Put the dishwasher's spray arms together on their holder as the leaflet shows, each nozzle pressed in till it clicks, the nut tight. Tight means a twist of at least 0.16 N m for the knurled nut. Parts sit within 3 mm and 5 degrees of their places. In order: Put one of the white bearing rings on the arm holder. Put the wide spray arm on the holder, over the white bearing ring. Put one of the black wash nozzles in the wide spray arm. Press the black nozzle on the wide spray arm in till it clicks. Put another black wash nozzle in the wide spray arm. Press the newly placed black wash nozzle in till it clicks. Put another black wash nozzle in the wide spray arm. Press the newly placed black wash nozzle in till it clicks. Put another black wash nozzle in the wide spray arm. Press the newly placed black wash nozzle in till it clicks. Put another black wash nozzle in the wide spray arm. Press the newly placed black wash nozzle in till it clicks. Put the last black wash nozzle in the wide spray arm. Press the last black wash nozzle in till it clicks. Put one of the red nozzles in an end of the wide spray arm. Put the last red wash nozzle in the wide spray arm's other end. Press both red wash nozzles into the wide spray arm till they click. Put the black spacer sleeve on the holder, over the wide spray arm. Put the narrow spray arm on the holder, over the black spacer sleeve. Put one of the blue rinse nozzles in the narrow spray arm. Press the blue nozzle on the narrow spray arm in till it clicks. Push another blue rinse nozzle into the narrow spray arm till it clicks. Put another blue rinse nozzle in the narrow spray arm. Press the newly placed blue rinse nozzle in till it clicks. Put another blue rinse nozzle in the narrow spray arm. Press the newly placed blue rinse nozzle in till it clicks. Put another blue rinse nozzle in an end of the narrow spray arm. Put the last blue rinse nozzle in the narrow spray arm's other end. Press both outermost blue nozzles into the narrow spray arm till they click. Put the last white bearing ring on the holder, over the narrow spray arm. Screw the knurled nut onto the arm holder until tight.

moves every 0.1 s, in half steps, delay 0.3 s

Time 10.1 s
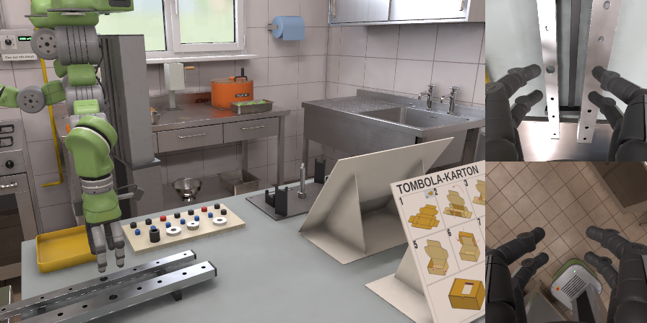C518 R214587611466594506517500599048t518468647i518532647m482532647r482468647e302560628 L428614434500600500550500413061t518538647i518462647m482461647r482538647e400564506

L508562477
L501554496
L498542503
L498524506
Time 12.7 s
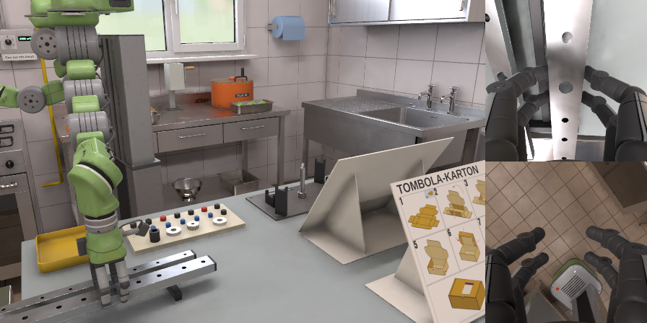C518 R214586610466594506517500599048t518468647i518532647m482532647r482468647e302560628 L432625422500600500550500413033t518524646i518475646m482475646r482524646e404560495

L418424524500546500500
L407434524500548500500
L401444525502548501500
L400450526502548501500
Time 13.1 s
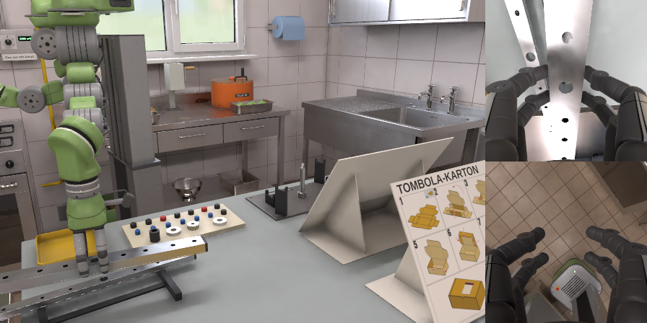C518 R214586611466594506517500599048t518468647i518532647m482532647r482468647e302560628 L420608425501600499528499404033t518524646i518475646m482475646r482524646e397559499

L398458530503548499500
L396462529503546499500
L393466529502546501500
L393468529502544501500
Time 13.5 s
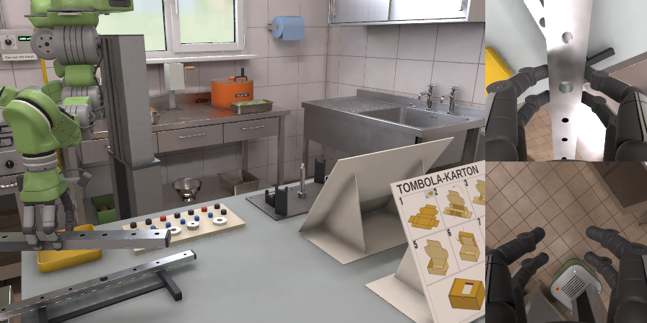C518 R214587610466594506517500599048t518468647i518532647m482532647r482468647e302560628 L402599430501600499498499400033t518524646i518475646m482475646r482524646e390557503

L392470528502544501500
L392472528502542501500
L391476530502542501500
L392478531501540503500
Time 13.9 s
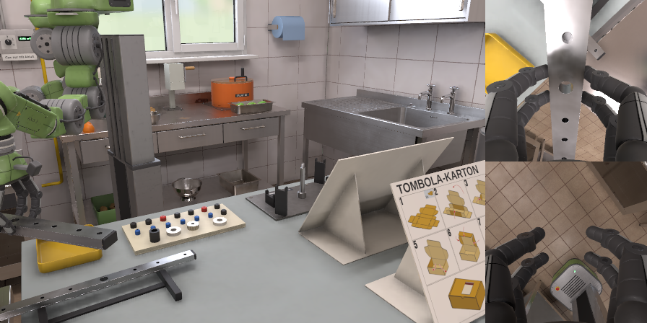C518 R214587611466594506517500599048t518468647i518532647m482532647r482468647e302560628 L376593436501600500462500408033t518524646i518475646m482475646r482524646e379553510

L392480531499538502500
L392482531500538500500
Re498502499 L390484530500536500500e459474506
L392486528499534502500
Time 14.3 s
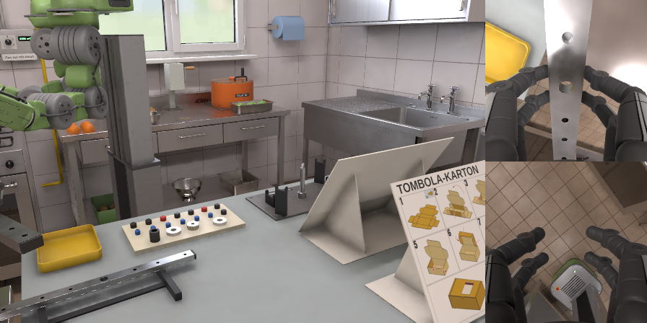C518 R214587610466594506517500599048t518468647i518532647m482532647r482468647e302560628 L353589442500600499437500423033t518524646i518475646m482475646r482524646e371550513

L393488529501532503500
L393492529502528501500
L396494529499520502500
L404498527499512502500
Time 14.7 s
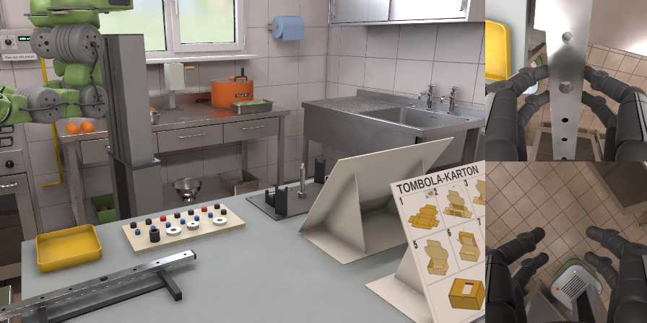C518 R214587611466594506517500599048t518468647i518532647m482532647r482468647e302560628 L333587447501600499421500439033t518524646i518475646m482475646r482524646e364547515

L427500523499506502500
L450498517
L477498509
L495496504
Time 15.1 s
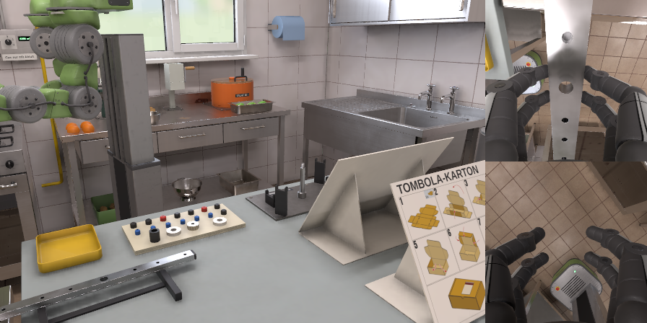C518 R214587611466594506517500599048t518468647i518532647m482532647r482468647e302560628 L311587452501600500413501450033t518524646i518475646m482475646r482525646e354546514

hold
hold
hold
hold
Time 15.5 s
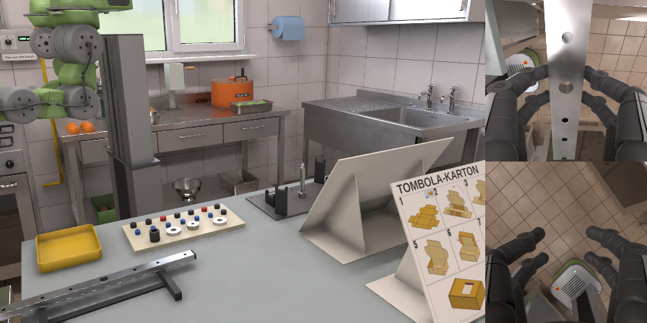C518 R214587611466594506517500599048t518468647i518532647m482532647r482468647e303560628 L306588453501600499413500450033t518524646i518475646m482475646r482524646e351546513

B498500502
B493500510
B485500522
B476500534
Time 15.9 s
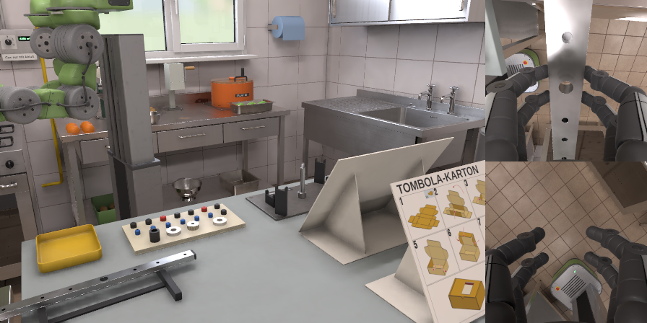C518 R214587610466594506517500599048t518468647i518532647m482532647r482468647e303560628 L307588453500600499413500450033t518524646i518475646m482475646r482524646e351546514

B468500545
B461500554
B456500562
B452499569
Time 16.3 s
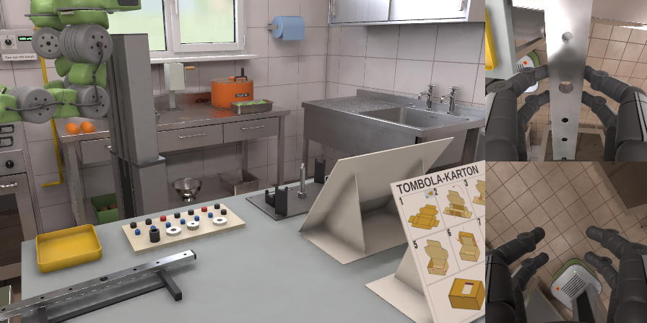C518 R221587601466594503508500600048t518468647i518532647m482532647r482468647e309560627 L328588453501600499418500443033t518524646i518475646m482475646r482524646e367546518

B448498575
B445498578
B444498580
B444498580
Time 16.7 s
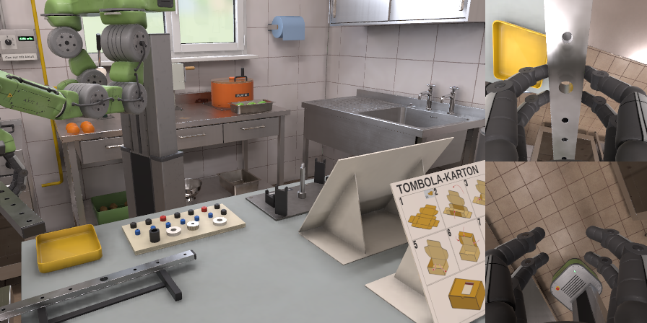C518 R239586587465594497491500600048t518468647i518532647m482532647r482468647e318560627 L369588460500600500429500429033t518524646i518475646m482475646r482524646e391546528

B445498578
B448499574
B452499569
B457499562
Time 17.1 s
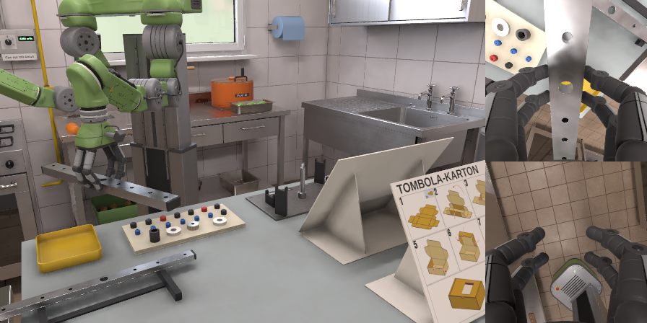C518 R268586572467594488465500594048t518468647i518532647m482532647r482468647e335560631 L427588482500600500450500413033t518524646i518475646m482475646r482524646e435546557

B463500553
B470500543
B478500532
B486500521
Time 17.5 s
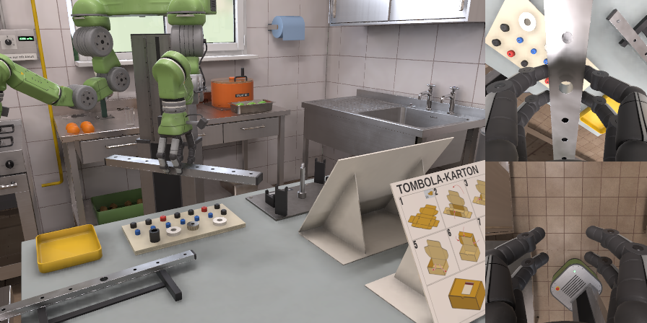C518 R290586566470594482448500585048t518468647i518532647m482532647r482468647e345560636 L464587507500600500467500406033t518524646i518475646m482475646r482524646e457546581

B494501510
B498504507
B499511514
B498519526
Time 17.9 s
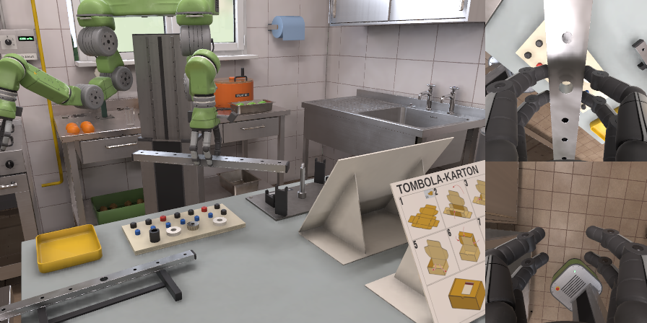C518 R299586564472594480442500582048t518468647i518532647m482532647r482468647e349560638 L476587518500600499474500404033t518524646i518475646m482475646r482524646e464546591

B496528538
B494535549
B493542559
B492547567
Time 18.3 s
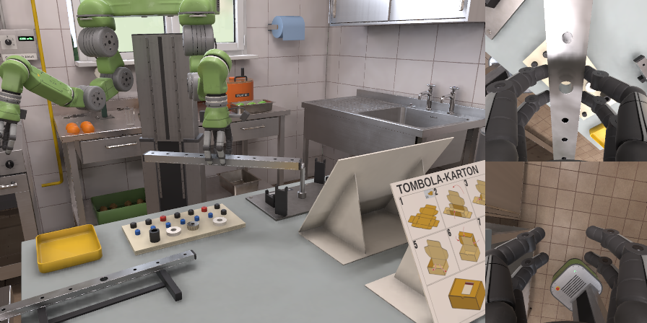C518 R312588555474594478437500577048t518468647i518532647m482532647r482468647e359560634 L491587522501600500480500402033t518524646i518475646m482475646r482524646e477546595

L500496502 B490552572
B490554576
B490556579
B489556580
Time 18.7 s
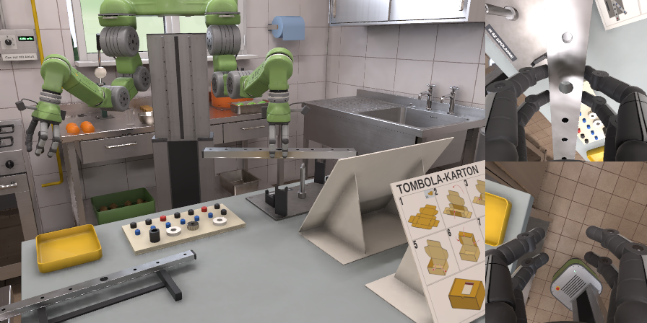C518 R351587542477594474425500566048t518468647i518532647m482532647r482468647e378560627 L533588538501600500497500400033t518524646i518475646m482475646r482524646e501546605

B489556579
B490553576
B491550571
B492545564
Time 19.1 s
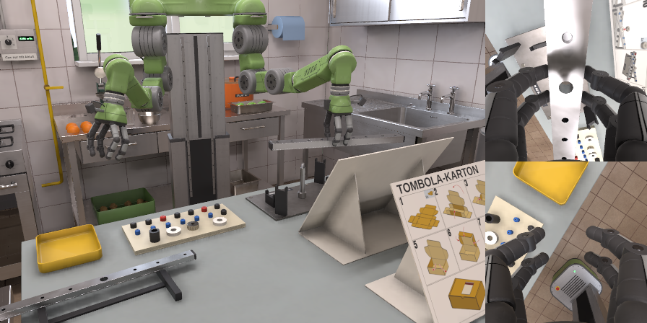C518 R405587532484594470412500547048t518468647i518532647m482532647r482468647e412560622 L584588571501600500520500402033t518524646i518475646m482475646r482524646e536546629

B493540556
B495532546
B496525535
B498517523
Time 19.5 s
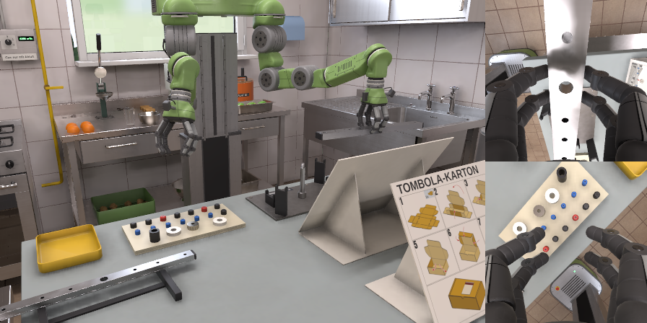C518 R459586537490594467404500526048t518468647i518532647m482532647r482468647e450560626 L625588613500600500541500409033t518524646i518475646m482475646r482524646e568546663

B499508511
hold
hold
hold
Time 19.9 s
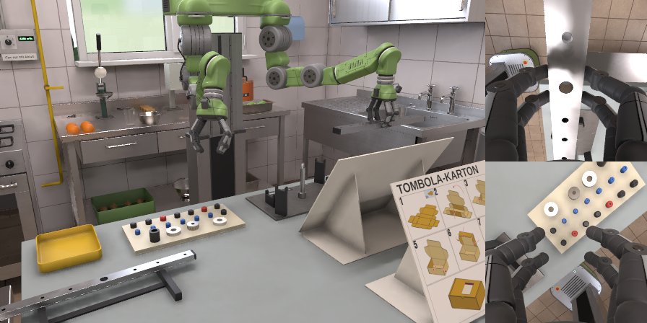C518 R476586541493594466402500519048t518468647i518532647m482532647r482468647e460560628 L636588629500600500548500412033t518524646i518475646m482475646r482524646e576546674

hold
hold
hold
E488500
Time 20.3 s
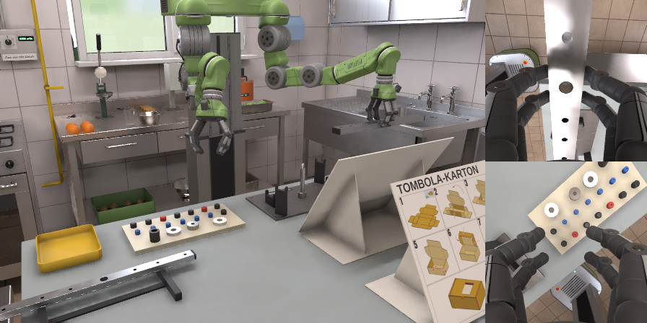C518 R475587539494594466402500519048t518468647i518532647m482532647r482468647e461560629 L635587628501600500548500412033t518524646i518475646m482475646r482524646e576546675

E462501
E433502
E416502
E421502
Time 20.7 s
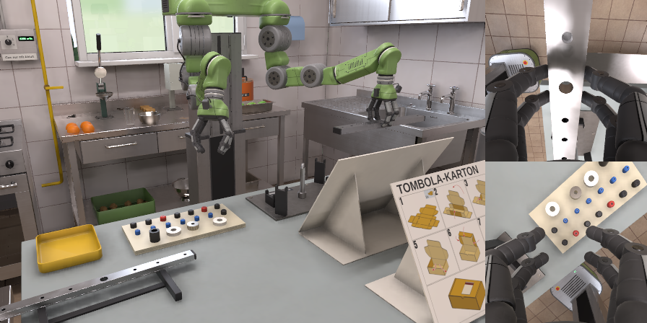C518 R476586540493594466402500519048t518468647i518532647m482532647r482468647e461560629 L636588629500600500548500412033t518524646i518475646m482475646r482524646e576546675

E446502
hold
hold
hold
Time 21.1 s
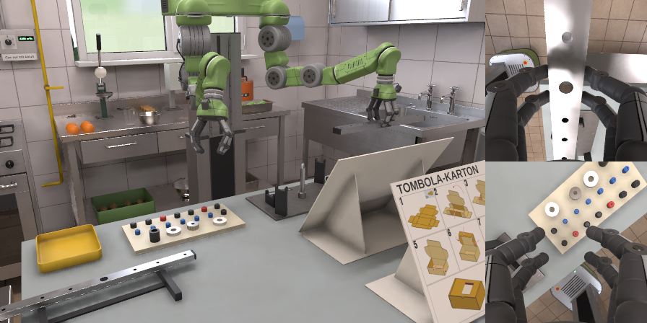C518 R476587540493594466402500519048t518468647i518532647m482532647r482468647e461560629 L635587629501600500548500412033t518524646i518475646m482475646r482524646e576546675

hold
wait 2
R503502484506496499500t500502500i500498500m500498500r500502500
R508508465514492498500t500505499i500492498m500492498r500508498
R513532449523488496500t500502500i500498500m500498500r500502500
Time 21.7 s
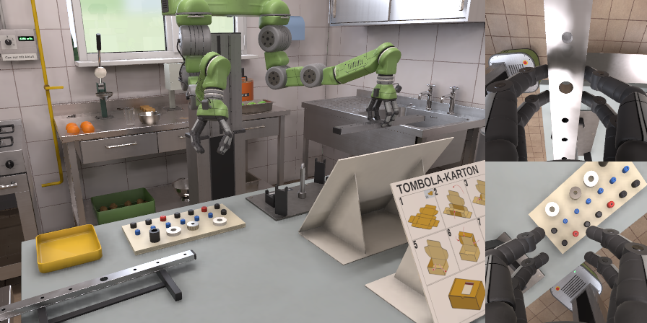C518 R476587540493594466402500519048t518468647i518532647m482532647r482468647e461560629 L635588629501600500548500412033t518524646i518475646m482475646r482524646e576546675

R514558443529486495500
R513578445529484497500
R510586453525486496500
R508592463519490497500i500501500m500501500r500499500
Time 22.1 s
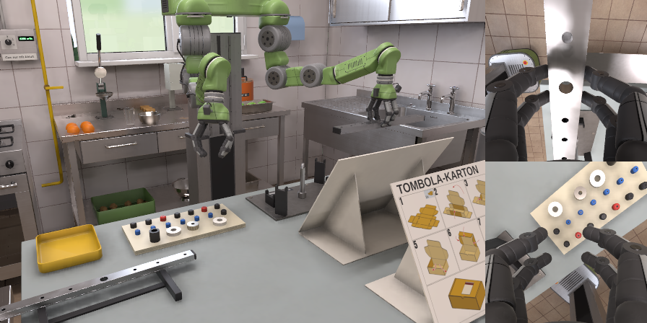C518 R478592532497598478401499513041t518471646i518528646m482528646r482472646e463556614 L635588629501600500548500412033t518524646i518475646m482475646r482524646e576546675

R507594469512492498500
R506592475506494499500
R505584481502496498500
R504566487
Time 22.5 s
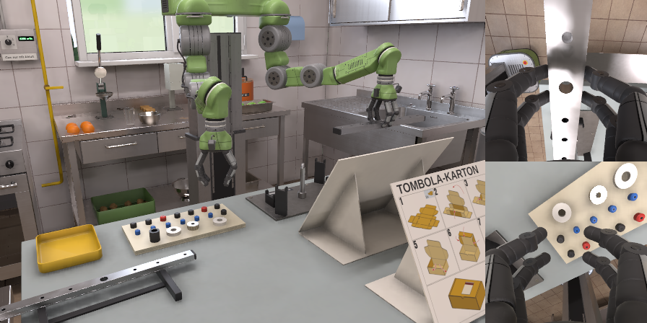C518 R481608523499600496400499504043t518470647i518529647m482529647r482471647e465555602 L635588629501600500548500412033t518524646i518475646m482475646r482524646e576546675

R501546492
R500522498
R498506502
hold
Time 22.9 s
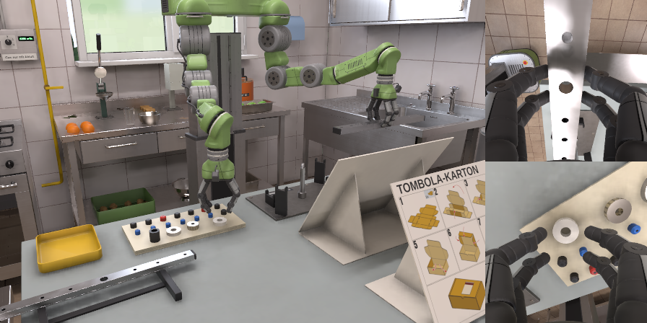C518 R482626519499600501400499501044t518470647i518530647m482530647r482470647e466558594 L635587629501600500548500412033t518524646i518475646m482475646r482524646e576546675

hold
R499510504
R499522506
R499526506
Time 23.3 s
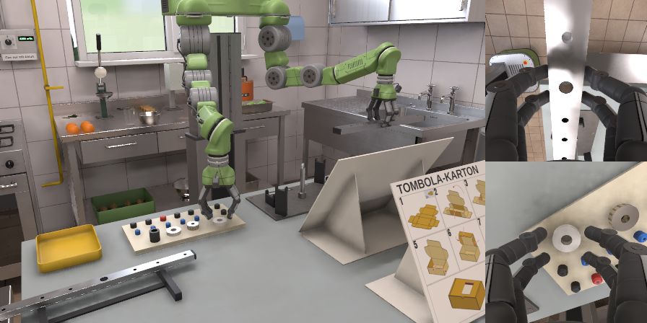C518 R482629518500600500400500501044t518470647i518530647m482530647r482470647e466559594 L635587629501600500548500412033t518524646i518475646m482475646r482524646e576546675

R497522506
R497516506500500500500
R497512506
R497510506
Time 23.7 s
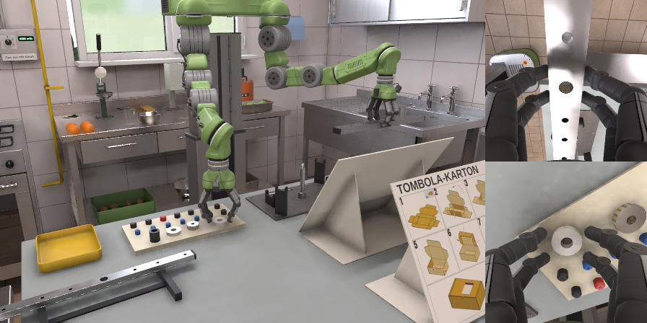C518 R483633519500600500400500501044t518470647i518530647m482530647r482470647e466560594 L635588629501600500548500412033t518524646i518475646m482475646r482524646e576546675

hold
hold
Rt500503500i500497500m500497500r500502500
Rt500508500i500492500m500492500r500508500
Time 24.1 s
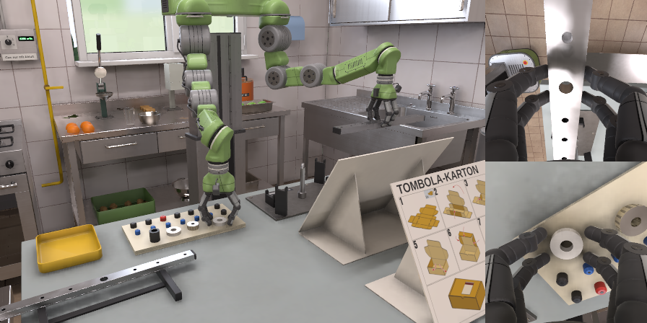C518 R482634519500600499400500501044t518470647i518530647m482530646r482470646e466561594 L635587629501600500548500412033t518524646i518475646m482475646r482524646e576546675

R497508506t500512500i500488500m500488500r500511500
Rt500511500i500488500m500488500r500511500
Rt500505500i500495500m500495500r500510500
Rt500499500i500495500m500501500r500504500
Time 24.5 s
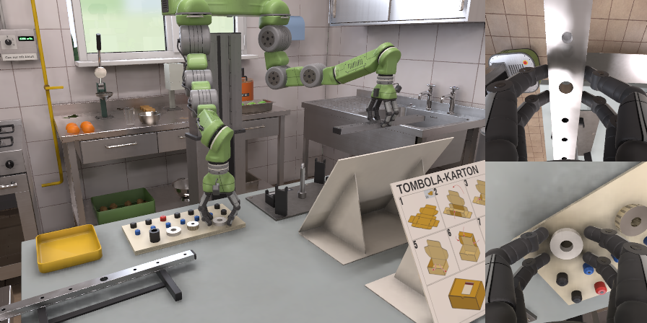C518 R482634519500600499400500501038t518474647i518528647m482528646r482471646e466561594 L635588629501600500548500412033t518524646i518475646m482475646r482524646e576546675

Rt500506498i500493498m500493498r500505498
Rt500516494i500477491m500477491r500519492
Rt500526488i500465481m500464482r500533483
Rt500526487i500463479m500464480r500536480 Lm500539482
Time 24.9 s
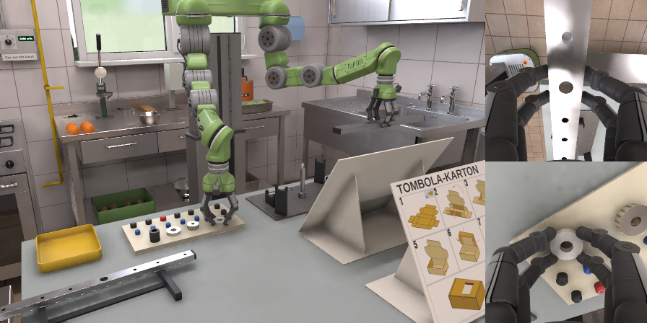C518 R482634519500600499400500501022t518481647i518519647m482521647r482481646e466561594 L635587629501600500548500412033t518524646i518475646m482475646r482524646e576546675

hold
Rt498522488i500466480m500467481r500534481
Rt498521489i500467481m500468482r500533482
Rt498520489i500468482m500469483r500532483
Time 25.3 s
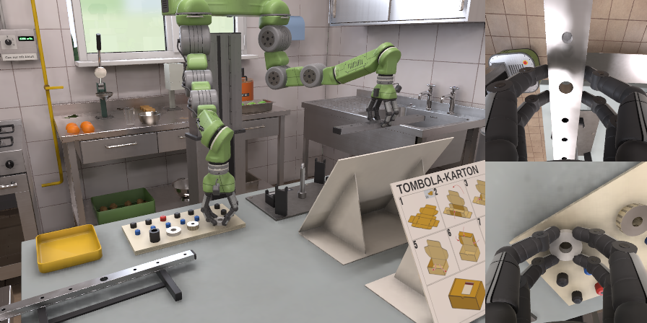C518 R483635519500600499400500501012t520487645i518515645m482516645r482483645e466561594 L635588629501600500548500412033t518524646i518475646m482475646r482524646e576546675

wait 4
Rt498521489i501467481r501533482
hold
Ri501467481m501468482r501534482
R497504504
R497500504
R497482506t497521489i501467481m501468483r501533482
R501462506i501467482m501468483r501533482
R512436512500498500500t497520489i501468482m501469483r501533482
R526420525t498520490i501468482m501468483r501533483
R544418542500498500500i501468482m501468483r501533483
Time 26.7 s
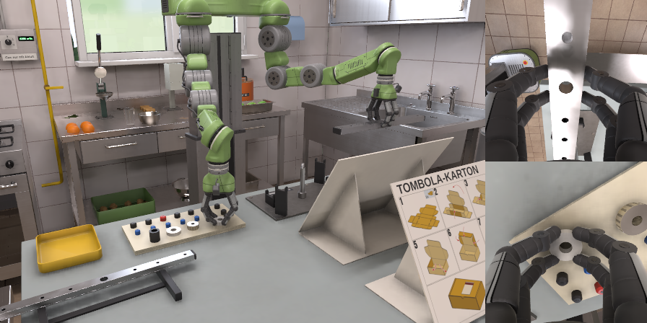C518 R482634519500600500400500501012t520487645i518515645m482516645r482483645e466561595 L635588629501600500548500412033t518524646i518475646m482475646r482524646e576546675

R562426555502496500500t498521489i501467481m501468482r501534481
R574436563502496500500i502467481m502468482r502534481
R578446566502496500500i502467481m502468482r502533481
R582456569502496500500i502467481m502468482r502533481
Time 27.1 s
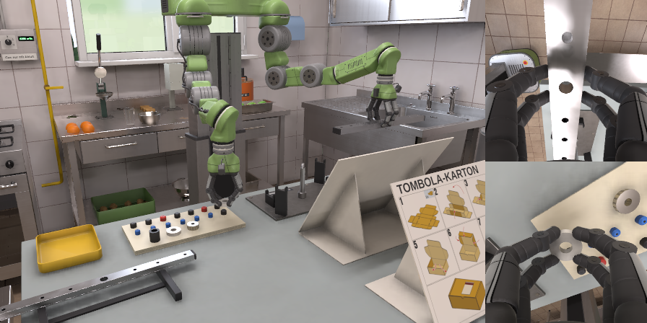C518 R488619523500600499400500500012t520487645i518515645m482516645r482483645e468558599 L635587629501600500548500412033t518524646i518475646m482475646r482524646e576546675

R584460569i502467481m502468482r502533481
R585466571502496498500i502467481m502468482r502534481
R585470573502496498500i502467481m502467482r502534481
R585476575502496500500i502467481m502467482r502534481
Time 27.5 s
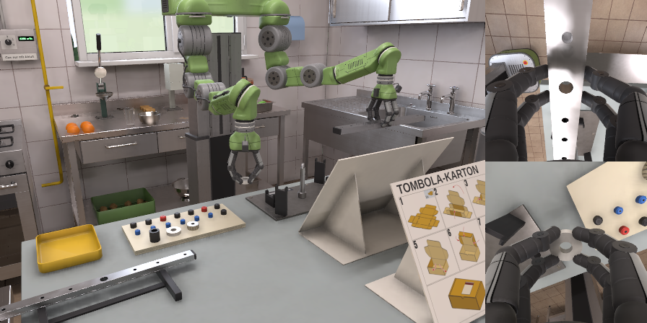C518 R504608537500600499400500497012t520487645i518515645m482516645r482483645e473556608 L635588629501600500548500412033t518524646i518475646m482475646r482524646e576546675

R585480573i502467481m502467482r502534481
R587484574502498498500i502467481m502468482r502534481
R585488573502496498500i502467481m502468482r502534481
R583494573i502467481m502468482r502534481
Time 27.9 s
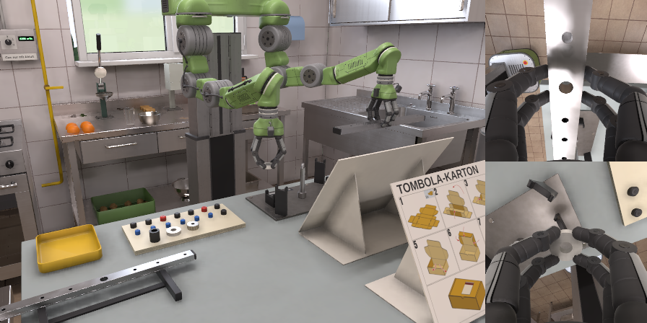C518 R525601554499600499400499494012t520487645i518515645m482516645r482483645e481555616 L635587629501600500548500412033t518524646i518475646m482475646r482524646e576546675

R576500566i502467481m502468482r502534481
R558502550i502467481m502468482r502534481
R538504537i502467481m502468482r502534481
R517502519i502467481m502468482r502534481
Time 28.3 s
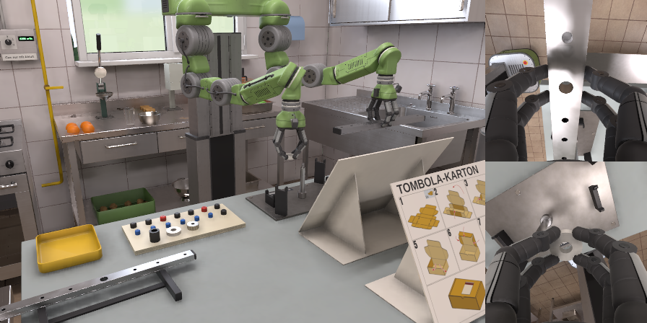C518 R541599567499600500400499492012t520487645i518515645m482516645r482483645e487554619 L636588629501600500548500412033t518524646i518475646m482475646r482524646e576546675

R503498507i502467481m502468482r502534481
Ri502467481m502468482r502534481
Ri502467481m503468482r502534481
Rt497521489i503467481m503468482r503534481
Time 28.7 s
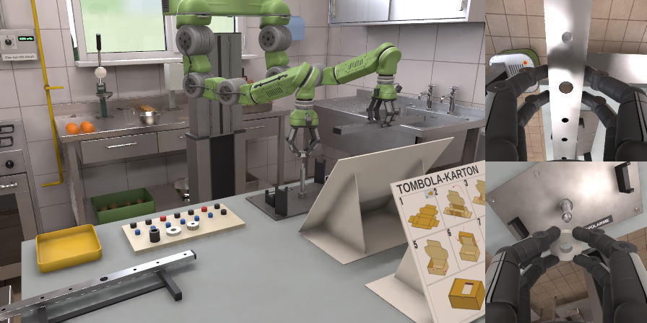C518 R551600575499600500400499492012t520487645i518515645m482516645r482483645e491555621 L636588629501600500548500412033t518524646i518475646m482475646r482524646e576546675

Ri503467481m503468482r503534481
R496498499i503467481m503467482r503534481
R494498499i503467481m503467482r503534481
Ri503467481m503467482r503534481
Ri503467481m503467482r503534481
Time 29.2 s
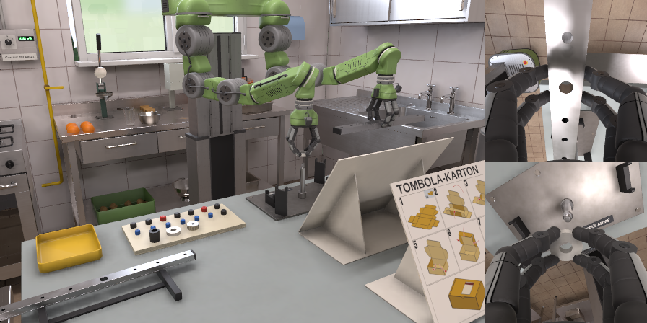C518 R551600575500600500400500492012t519486645i518515645m482516645r482483645e491555621 L636588629501600500548500412033t518524646i518475646m482475646r482524646e576546675

Ri503467481m503467482r503534481
Ri503467481m503467482r503534481
R497502491i503467481m503467482r503534481
R496510475i503467481m503467482r503534481
R495518467i503467481m503467482r503534481
